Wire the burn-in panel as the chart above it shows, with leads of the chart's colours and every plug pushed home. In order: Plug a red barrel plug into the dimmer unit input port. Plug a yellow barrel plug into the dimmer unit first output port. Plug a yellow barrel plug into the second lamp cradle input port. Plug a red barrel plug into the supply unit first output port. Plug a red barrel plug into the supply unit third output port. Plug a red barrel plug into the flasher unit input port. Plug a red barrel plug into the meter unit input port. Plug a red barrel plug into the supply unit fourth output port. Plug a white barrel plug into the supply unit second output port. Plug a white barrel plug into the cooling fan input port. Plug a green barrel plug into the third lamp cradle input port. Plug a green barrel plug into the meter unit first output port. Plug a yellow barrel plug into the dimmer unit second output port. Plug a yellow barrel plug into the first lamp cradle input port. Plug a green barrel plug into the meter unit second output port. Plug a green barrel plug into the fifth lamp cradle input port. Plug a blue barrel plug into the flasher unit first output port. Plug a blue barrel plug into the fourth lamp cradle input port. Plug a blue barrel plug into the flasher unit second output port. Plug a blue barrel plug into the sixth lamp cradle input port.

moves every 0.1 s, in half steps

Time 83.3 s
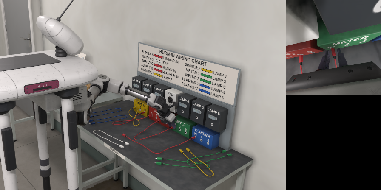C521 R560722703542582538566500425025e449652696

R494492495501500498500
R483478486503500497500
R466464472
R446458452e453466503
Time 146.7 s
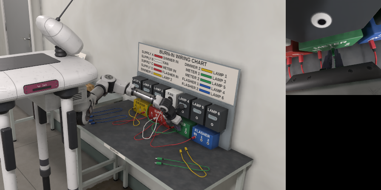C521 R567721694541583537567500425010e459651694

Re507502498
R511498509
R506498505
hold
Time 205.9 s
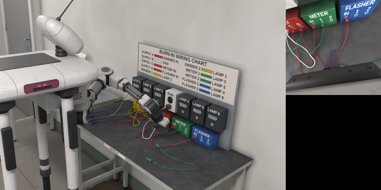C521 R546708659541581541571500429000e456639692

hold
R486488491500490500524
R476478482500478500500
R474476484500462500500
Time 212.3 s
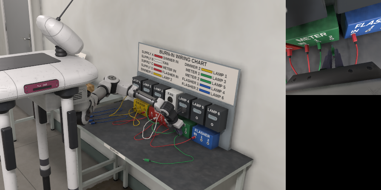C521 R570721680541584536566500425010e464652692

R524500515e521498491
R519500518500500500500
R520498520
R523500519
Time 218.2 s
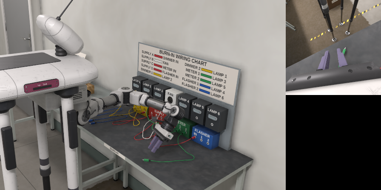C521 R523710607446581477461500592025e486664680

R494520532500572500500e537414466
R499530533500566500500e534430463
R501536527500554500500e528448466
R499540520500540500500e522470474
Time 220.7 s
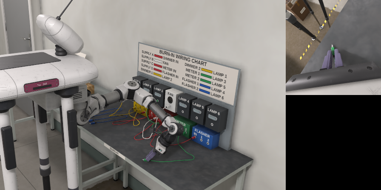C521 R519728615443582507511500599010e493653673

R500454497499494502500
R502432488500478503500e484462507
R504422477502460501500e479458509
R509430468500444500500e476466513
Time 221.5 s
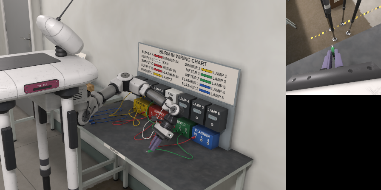C521 R524707605451582469446499584010e485642678

R539492473498428499500e470492520
R543498476498428499500e469490518
R548500483498428499500
R552500489500428500500e471512522
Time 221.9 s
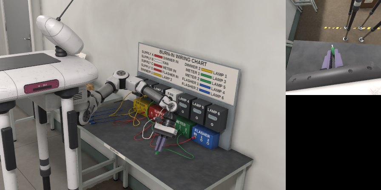C521 R533707601472581449412500548010e479640682

R555498494500428500500e468506523
R557494501500428500500e469486515
R559490508501428498500e468480513
R561486515501428498500e470482511
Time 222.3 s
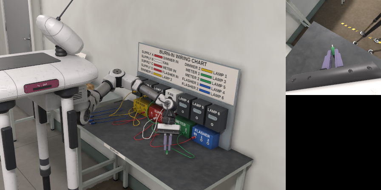C521 R545705602500582442400500500010e473639685

R560484519501428498500e471472507
R559484529500428500500e472472505
R557482535500428500500e474482506
R553482542500428500500e476488506
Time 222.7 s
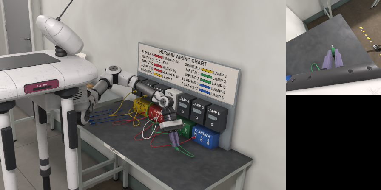C521 R556702608528582449412500452010e468635686

R549482547501428498500e481488504
R547484553501426498500e485486503
R543484557501426498500e487490502
R536484562500426500500e492502504
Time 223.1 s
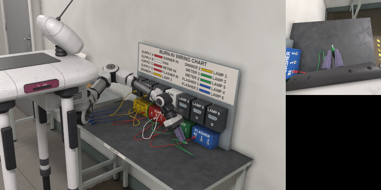C521 R565699619549582469446500416010e465633687

R531482565500428500500e494512508
R524482568500428500500e500518506
R519482571501426498500e507512501
R510482572501426498500e508500496
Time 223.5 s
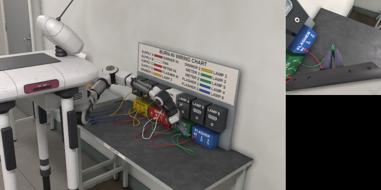C521 R569695632558581496493500400010e464636688

R503482571501426498500e511502496
R496482570500426500500e514498493
R492484572500426500500e516486487
R494482576500428500500e520494488
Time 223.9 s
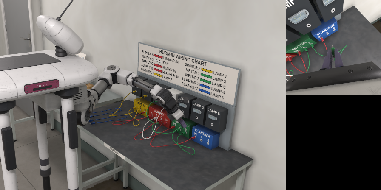C521 R569691647553581525543500410010e466635687

R502484578502434501500e528514492
R528492579502454501500e529522493
R552500572500476500500e529516490
R554504556500492500500
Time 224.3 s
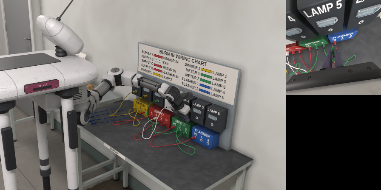C521 R575690662543582538566500425010e472637685

R541502538
R523502519
hold
hold
hold
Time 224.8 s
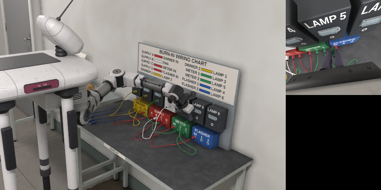C521 R579690666544581539566500425010e474639685

R515500504
R528498510
R530500515
R523500517
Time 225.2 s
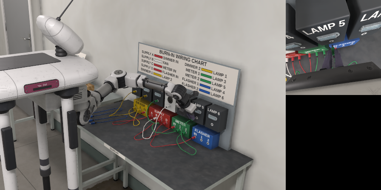C521 R583690667543582538566500425010e477640683

R520500517e510502495
R521498518e511498493
R523498519e511500493
R527500520e511504493
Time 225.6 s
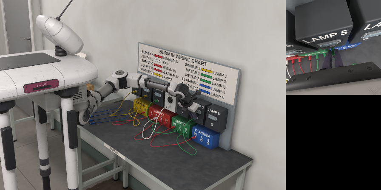C521 R586690670542582538566501425010e479640682

R523500519
R517500514
R512500510
R508500506
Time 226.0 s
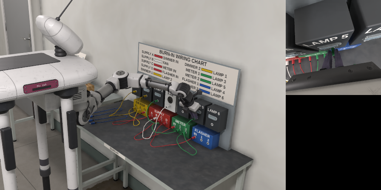C521 R587690671541583537566501425010e479641682

R506500505
hold
hold
R500502500500500500500
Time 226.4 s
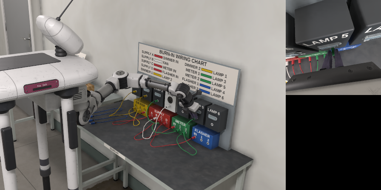C521 R587690671542582538566501425010e479641682

hold
hold
hold
R502502501500500500514
hold
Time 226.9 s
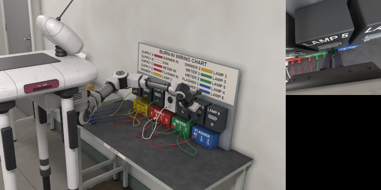C521 R587690671543582538566501425010e479641682

hold
hold
R498498499
R489486488500500497500
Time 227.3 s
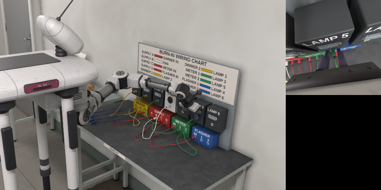C521 R587690671543582538566501425024e479641682

R475472477
R452472457501500498500e472472508
R430480443e468470510
R407496443500492500500e460474513
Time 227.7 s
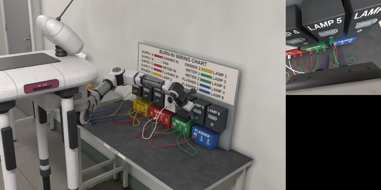C521 R576685662544581539566500425024e474636684

R393510459500482500500e455480517
R389520508500468500500e446486520
R391522557500452500500e441490523
R392522587499442502500e435492524
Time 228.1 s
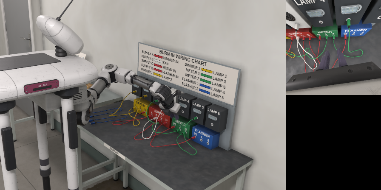C521 R555689665533581548583499444024e463633688

R390522590499440502500e438498521
R388522589500440503500e436500520
R387522585502438501500e435502518
R382522581502436501500e432502516
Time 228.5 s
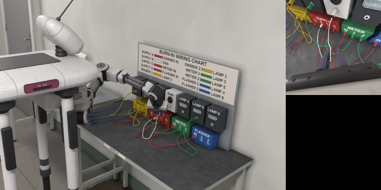C521 R532693682511581557598500482024e450633692

R380522577500436500500e432504513
R377522571499436502500e427506512
R377524569500436500500e427508509
R376524563502434501500e428510507
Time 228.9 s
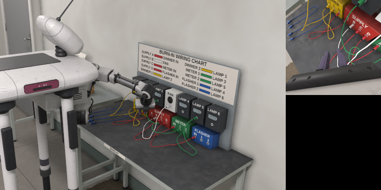C521 R508698696486582556597499526024e435634694

R374524559502432501500e428512505
R374524553499430502500e428506499
R375526549499430502500e431482489
R379524544500430500500e435480484
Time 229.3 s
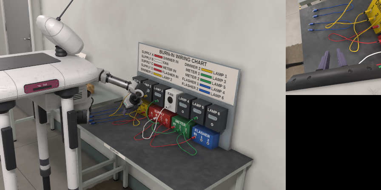C521 R482703706461582543574500568024e421634694

R383524540502430501500e437496488
R387524535500428500500e437514491
R392524532500428500500e440516491
R399520530500430500500e450494484
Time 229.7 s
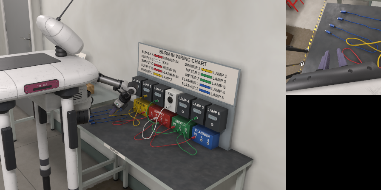C521 R460708713445582519532500595024e408635691

R407516526500430500500e460484482
R413512526502430501500e463494485
R420516524500430500500e464510490
R432528524499436502500e493476489
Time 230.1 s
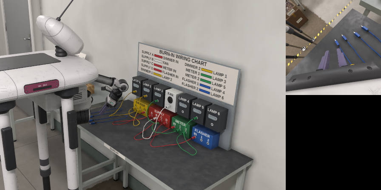C521 R443711718443582490484500599024e399634688

R445540522499444502500e539430485
R460542519502458501500e554428488
R476538513501472498500e544460495
R486526507501486498500e521486500
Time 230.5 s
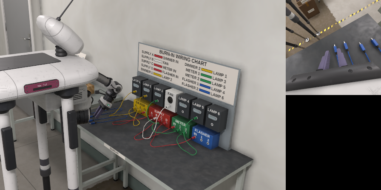C521 R435720721447581475458500591024e407624687

R495512503
hold
hold
R493518499500504500500
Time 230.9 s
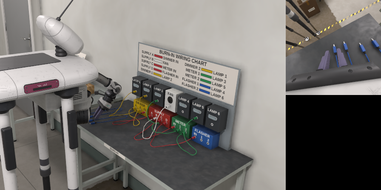C521 R435720721447581475457500590024e408623687

R484534497
R484540497500504500500e495516506
R491532498e503508505
R497522500e507504504
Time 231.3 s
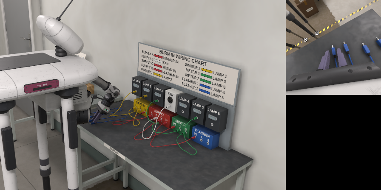C521 R432727721447581476459500591024e408626688

R500514500e506502502
R500508500e504502501
hold
hold
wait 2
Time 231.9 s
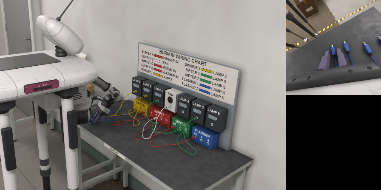C521 R432729721447581477459500591024e409626688

R500500500500500500476
hold
hold
hold
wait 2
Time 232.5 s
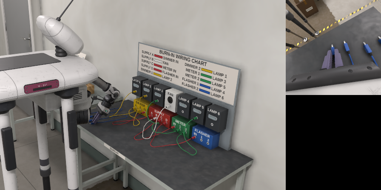C521 R432729721447581477459500591010e409626688

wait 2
R503496503500506500500
R509488508500518500500e492506501
R517478514500534500500e483512501
R522470521500548500500e479514500
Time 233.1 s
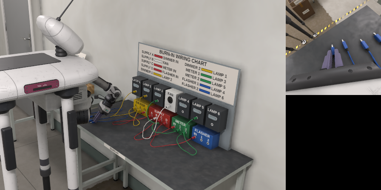C521 R434727722445581483470500596010e407627688

R527454520500558500500e473508495
R527434515500564500500e459504486
R523408507500566500500e444494476
R515388497499566502500e436492470
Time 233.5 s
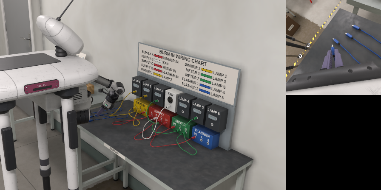C521 R439714725443582508513500599010e399628686

R512374492499562502500e431500468
R510372488499560502500e432504466
R510372488500560500500e437500463
R510372488500560500500e446496462
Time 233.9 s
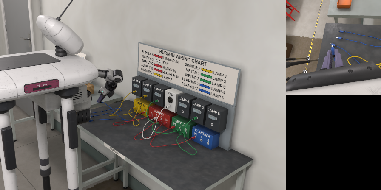C521 R442688724452582531554499584010e386628679

R510370485500560503500e453494463
R512370486505560507500e460494466
R513370488511560509500e466488466
R515370489517558511500e470492470
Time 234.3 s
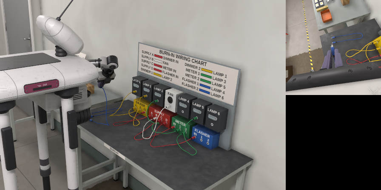C521 R444662721466579552583499555010e377626671

R516368490519556511500e475490471
R521368491521552510500e481494479
R524366494523550507500e484496484
R524366494525550505500e486500486
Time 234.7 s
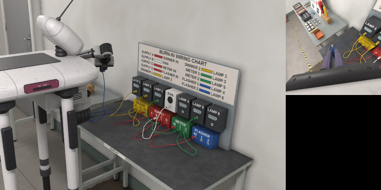C521 R448635719484568572598500521010e373625667

R522366495524550502500e482490475
R525366495524550499500e484490476
R525364495524550497500e489498488
R525364495525550495500e497510503
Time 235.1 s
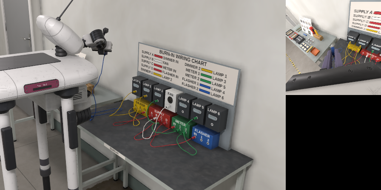C521 R452608718510554583599500487010e370624663

R524372497521548494500e513516524
R522386495515544494500
R518408497508536496500
R514432499504526498500
